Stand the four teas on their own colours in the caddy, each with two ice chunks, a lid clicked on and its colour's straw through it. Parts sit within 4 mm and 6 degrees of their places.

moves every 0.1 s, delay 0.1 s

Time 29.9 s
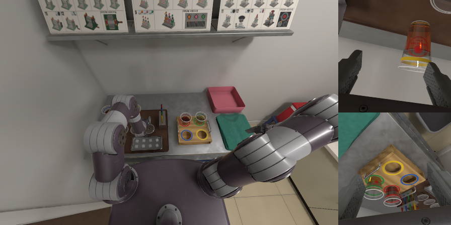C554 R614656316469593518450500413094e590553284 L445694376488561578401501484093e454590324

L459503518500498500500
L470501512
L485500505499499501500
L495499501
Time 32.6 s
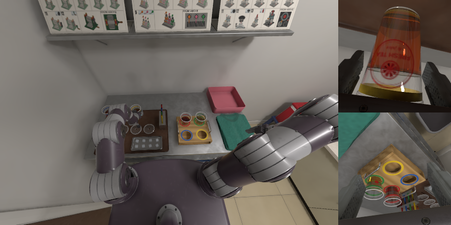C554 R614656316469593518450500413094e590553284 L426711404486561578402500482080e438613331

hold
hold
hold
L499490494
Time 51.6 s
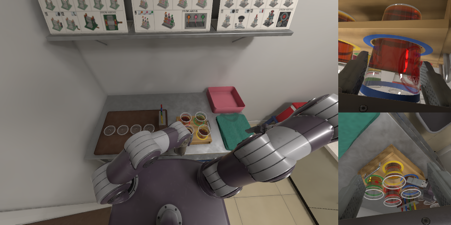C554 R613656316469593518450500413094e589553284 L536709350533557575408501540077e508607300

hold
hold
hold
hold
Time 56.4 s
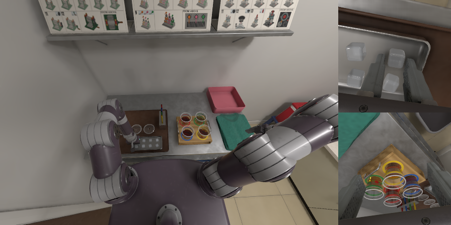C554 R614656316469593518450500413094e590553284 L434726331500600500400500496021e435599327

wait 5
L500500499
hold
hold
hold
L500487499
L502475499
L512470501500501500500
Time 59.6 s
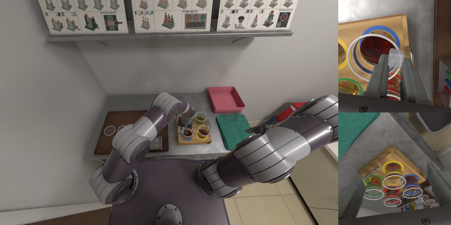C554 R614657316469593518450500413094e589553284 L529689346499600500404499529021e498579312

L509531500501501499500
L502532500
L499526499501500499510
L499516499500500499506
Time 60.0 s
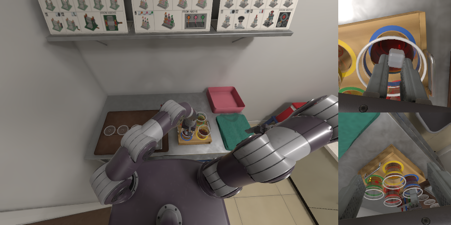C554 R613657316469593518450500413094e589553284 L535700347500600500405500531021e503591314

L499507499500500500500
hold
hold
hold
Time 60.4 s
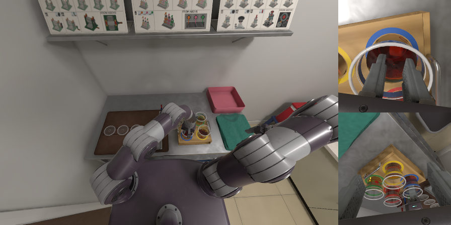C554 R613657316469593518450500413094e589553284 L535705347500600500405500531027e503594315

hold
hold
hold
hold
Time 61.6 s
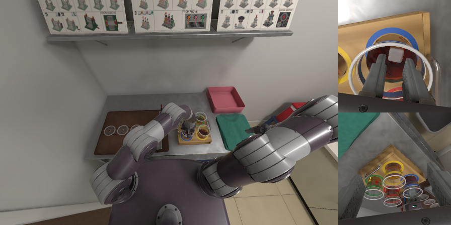C554 R613657316469593518450500413094e589553284 L535705347500600500405500531027e503594315

L497466498
L493466498
L482477498500499500500
L469490497500497500500
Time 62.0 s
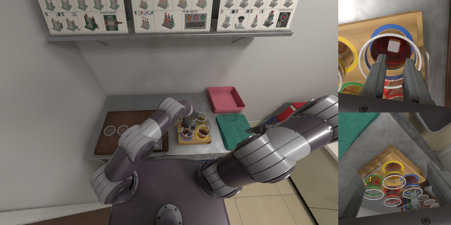C554 R613657316469593518450500413094e589553284 L534693347500600500405500531027e501584313

L457501496500496500500
L450505496500496500500
L446507495500496500500
L446507495500496501500
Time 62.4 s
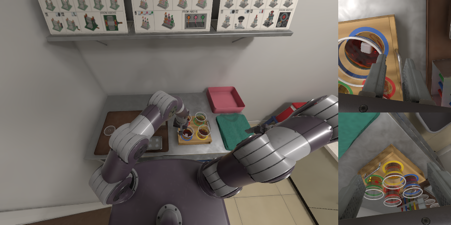C554 R613657316468593518450500413094e589553284 L517692346501600501404500526027e493577314

L446508495500496501500
L446509495500496501505
L446510495500495501500
L447511496500495500500
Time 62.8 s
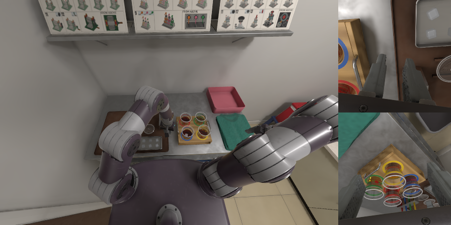C554 R614657316468593518450500413094e589553284 L495695344500600501402500521027e481574319

L447513495500496500500
L446514495500496501500
L447514495500496501500
L447515496500496501500
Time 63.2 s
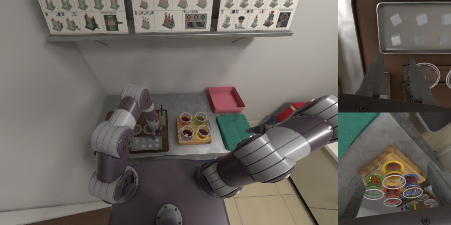C554 R614657316469593518450500413094e589553284 L473701342501600500401501514032e467576323

L447516496500496501500
L447516496500496500500
L449516496500496500500
L451515495501496501500
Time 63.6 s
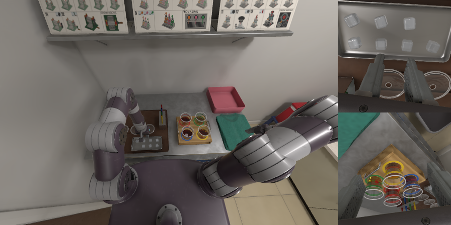C554 R614657316469593518450500413094e589553284 L451707341501600500400501508032e450582327

L460512495501497501500
L471509497501498501500
L484505498
L494501499500499500500
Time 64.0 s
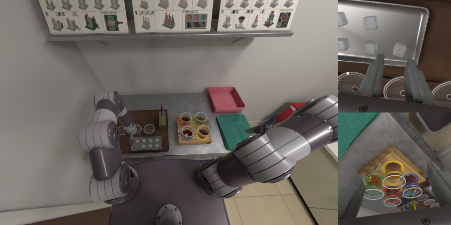C554 R614657316469593518450500413094e590554284 L435713340500600500400500504032e437587327

hold
hold
L500507497500502500500
L500516494500504500500
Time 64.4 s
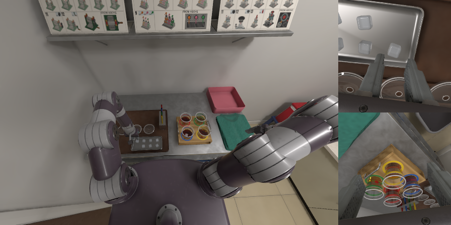C554 R614657316469593518450500413094e589553284 L433713340500600500400500503032e436587327

L499523494500504500500
L499525495
L500522497501501500500
L500516498
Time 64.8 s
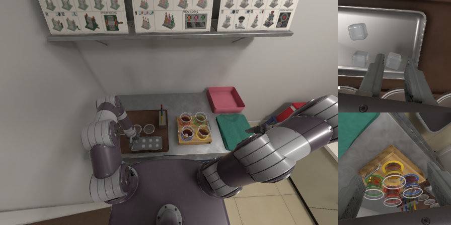C554 R614657316469593518450500413094e590553284 L433722338500600500400500508032e435596328

L499508499
hold
hold
hold
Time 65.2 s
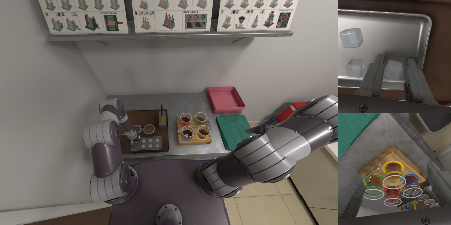C554 R614657316469593518450500413094e590553284 L433727338500600500400500508032e435600328

L500499499500500500485
hold
hold
hold
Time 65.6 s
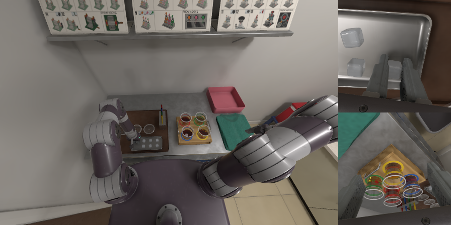C554 R614657316469593518450500413094e590553284 L434727338500600500400500508021e435600328

hold
hold
L500487499
L502474500
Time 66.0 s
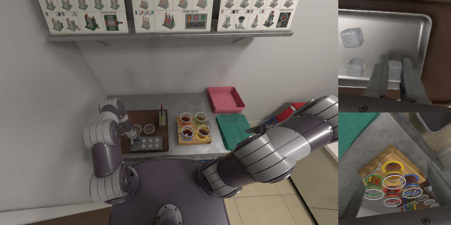C554 R614657316469593518450500413094e590553284 L434727338500600500400500508021e435600328

L512469500500501500500
L525471502500502500500
L539475503499503500500
L548479505499503500500
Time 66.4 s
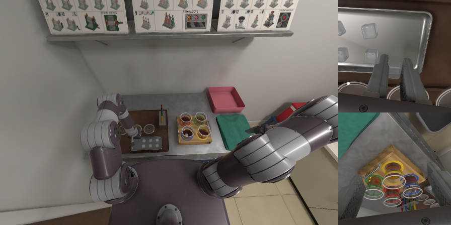C554 R614657316469593518450500413094e590553284 L439715338500600501400500509021e440589328

L551481506500504500500
L552482505500504500500e542485491
L552482504500504499500e541487488
L552482503499503499500
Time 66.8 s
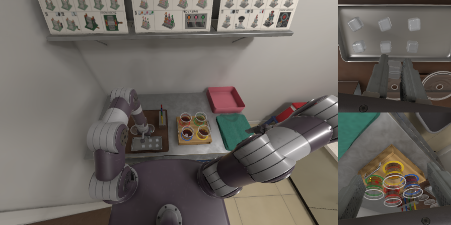C554 R614656316469593518450500413094e589553284 L459707341499600501401499515021e458581326

L552481504499503499500
L552481505500504499500
Re504496502 L552482505500504499500e518494492
L553482504500503499500
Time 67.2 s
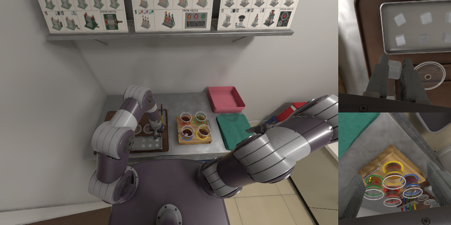C554 R614656316469593518450500413094e589553284 L481699343499600501402499520021e473575321

L553483504500503499500
L553485504500504499500
L552486504499504499500
L552487505500503499500
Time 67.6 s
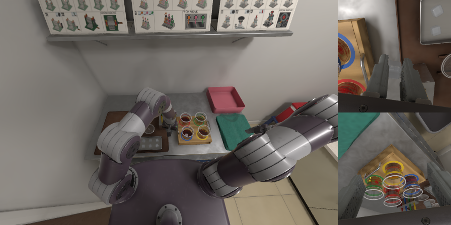C554 R614657316469593518450500413094e589553284 L504693345500600501403499525021e485575316

L553489505500504499500
L551492504500504500500
L544499503500503499500
L534509503500502499500
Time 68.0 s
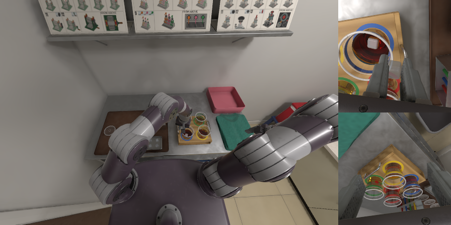C554 R614657316469593518450500413094e589553284 L526689348499600500405499530021e496579313

L520522502
L509531500
L502532499
L499527499501500499510
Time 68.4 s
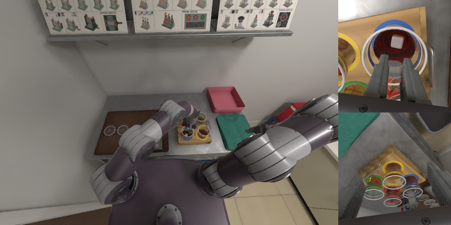C554 R613657316469593518450500413094e589553284 L536697349499600499405499532021e502591313

L498517499501500499506
L499507499
L499502499
hold
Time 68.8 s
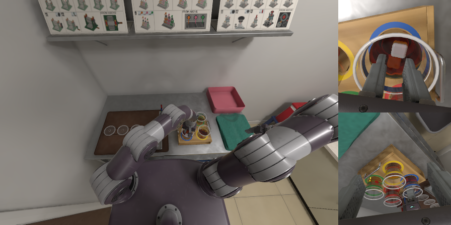C554 R613657316469593518450500413094e589553284 L536705349500600500405500532027e503597314

hold
hold
hold
hold
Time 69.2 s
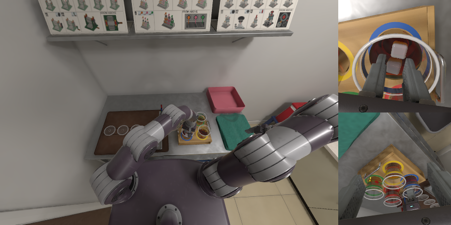C554 R613657316469593518450500413094e589553284 L536705349500600500405500532027e503597314

hold
hold
hold
hold
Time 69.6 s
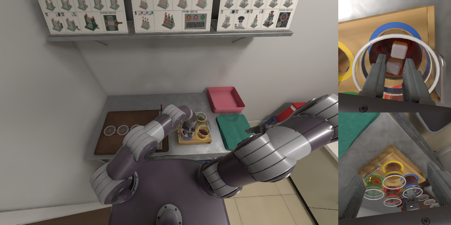C554 R613657316469593518450500413094e589553284 L536705349500600500405500532027e503597314

hold
hold
hold
L499497499
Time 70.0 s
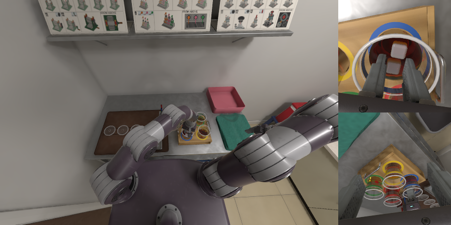C554 R613657316469593518450500413094e589553284 L536705349500600500405500532027e503597314

L499486499
L498475498
L497467498
L493466497
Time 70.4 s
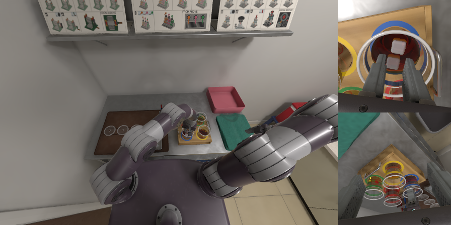C554 R613657316469593518450500413094e589553284 L536700349500600500405500532027e502592313

L482477495500498500500
L470491493500495501500
L458501491499494501500
L451506489499493500500
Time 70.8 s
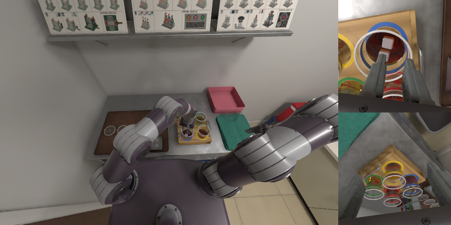C554 R613657316468593518450500413094e589553284 L529691347500600501404500529027e498581312

L447508487500493500500
L447509487500493500500
L448510487500493501500
L448511487500492501505
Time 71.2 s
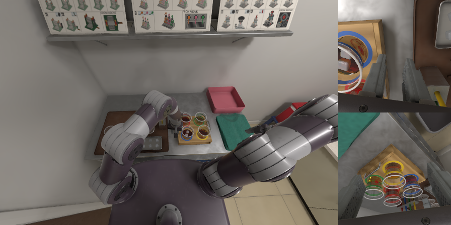C554 R614657316468593518450500413094e589553284 L508694343501600500402501519027e488576314

L448512488500492501500
L448513488500493500500
L448515488500493500500
L448516488500493501500
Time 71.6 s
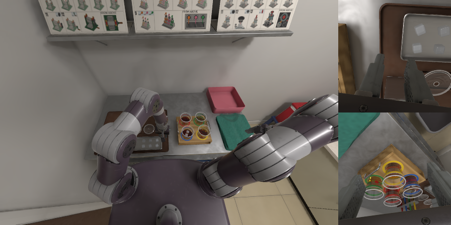C554 R614657316468593518450500413094e590553284 L486699338501600500400501508032e477576318

L449517488500493501500
L448517488500493501500
L449517489500493500500
Re500500499 L453516490500493500500e462516495
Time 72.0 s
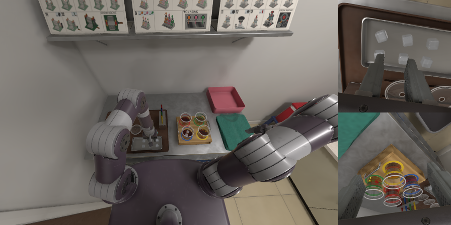C554 R614657316468593518450500413094e590553284 L465707333500600500400500497032e462580323

Re500500501 L462513492500495500500e468514487
Re500499500 L472508495500496501500e478510487
L485503499
hold
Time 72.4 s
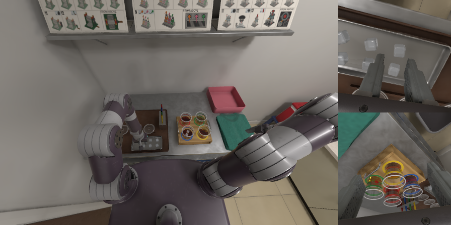C554 R614656316469593518450500413094e590552284 L449712329500600500401500489032e449585322

L499499501
hold
hold
hold
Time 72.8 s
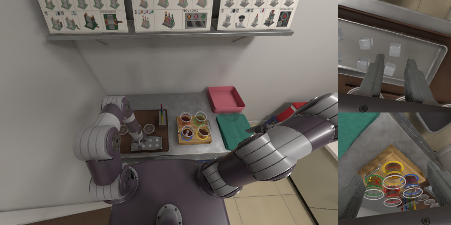C554 R614656316469593518450500413094e590552285 L448712329500600500401500489032e448586319

hold
L498507502500502499500
L498515505500503499500
L498523505500503500500
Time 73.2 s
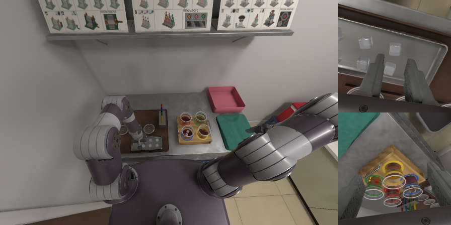C554 R614656316469593518450500413094e590552285 L448713330500600500401500490032e448587321

L498526504500502500500
L499523501
L499516500501501500500
L499508499
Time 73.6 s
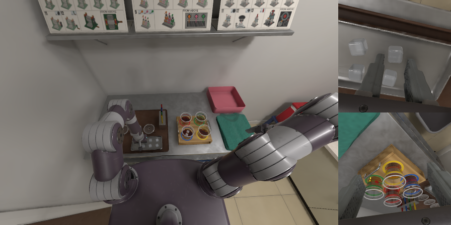C554 R614656316469593518450500413094e590552284 L447723332500600499400500493032e448597324

hold
hold
hold
L499500499500500500485
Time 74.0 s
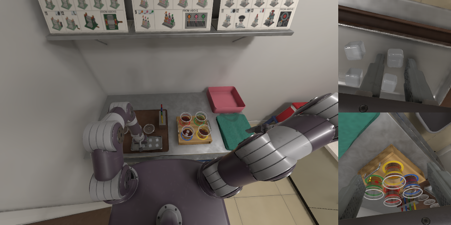C554 R614656316469593518450500413094e590552285 L447726332500600500400500493032e448599323

hold
L500499499
hold
hold
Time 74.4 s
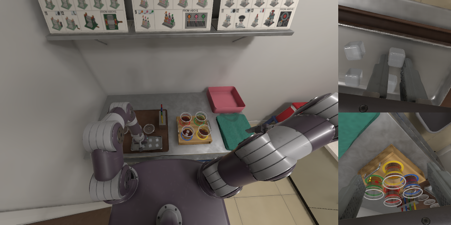C554 R614656316469593518450500413094e590552284 L447726332500600500400500493021e448599323

hold
L499486499
L502473499
L514468501501503500500
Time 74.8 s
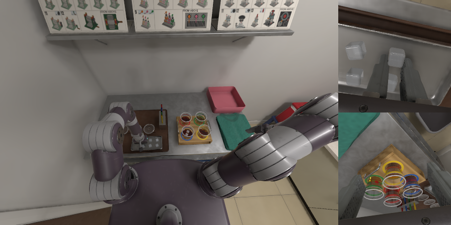C554 R614656316469593518450500413094e590552284 L448724331500600500400500493021e448597322

Re500501500 L527469503501506500500e523470505
Re500502500 L540473504501509499500e533473509
Re500502500 L549477505501511499500e540477508
L552480505502512499500
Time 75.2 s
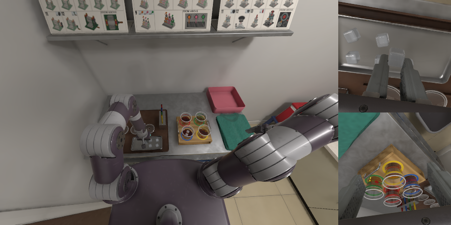C554 R614656316468593518450500413094e590553285 L458711334500600502400500501021e457585322

L552480504502512499500
L552480503502511498500
L552479503502511498500
L547481503502510499500
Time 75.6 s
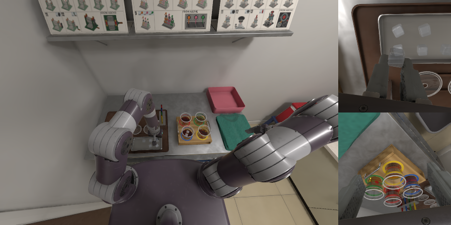C554 R614657316469593518450500413094e589553284 L479703337501600505402500518021e473577319

L540484504501509499500
L539484504501509498500
L543482504501510498500
L549479505502511498500
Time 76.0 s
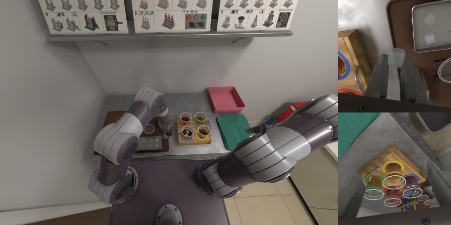C554 R614657316469593518450500413094e589553284 L498696339503600507405501531021e483573314

L553479505502512498500
L554481506502512498500
L554484506502512498500
L555487507502512498500
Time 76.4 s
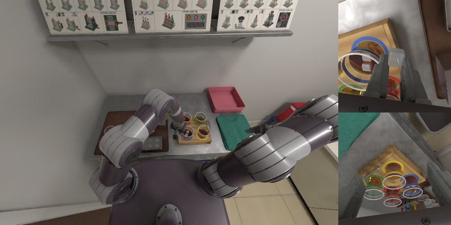C554 R614657316469593518450500413094e589553284 L519688342506599509412501547021e492571309

L555492507502512498500
L555497506502512498500
L556502506502513498500
L553506506503512498500
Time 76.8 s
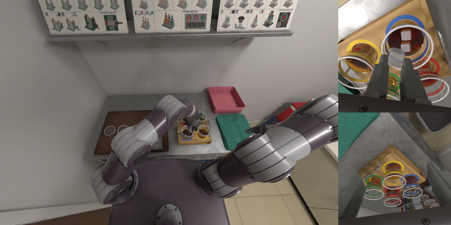C554 R614657316469593518450500413094e589553284 L543684345509599509421502562021e502577307

L548511506503511498500
L540518505502509498500
L524528503501505498500
L511535502501503498500
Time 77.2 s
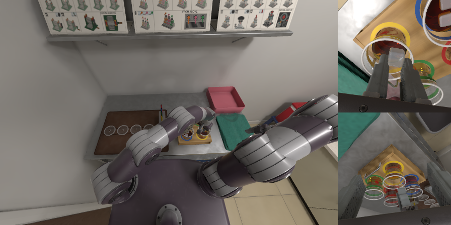C554 R613657316469593518450500413094e589553284 L564690348512599510432501573021e511593307

L503534501
L500528500501500499510
L500516499501500499506
L499506499
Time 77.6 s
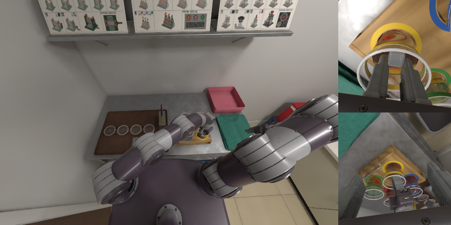C554 R613657316469593518450500413094e589553284 L567703348513599510434501575022e513608307

L499502499
hold
hold
hold
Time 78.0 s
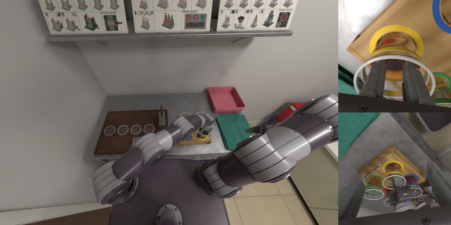C554 R613657316469593518450500413094e589553284 L567705348514598511434501575027e513610307

hold
hold
hold
hold
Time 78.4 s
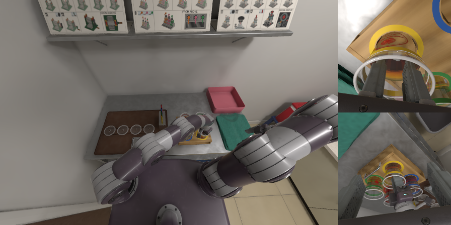C554 R613657316469593518450500413094e589553284 L567705348514598511434501575027e513609307

hold
hold
hold
hold
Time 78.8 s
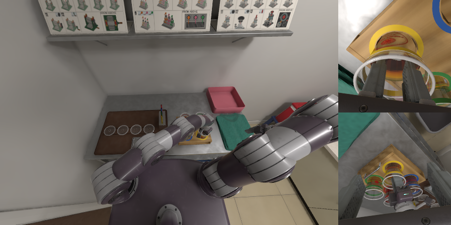C554 R613657316469593518450500413094e589553284 L567705348514598511434501575027e513609307

hold
hold
hold
L498485499
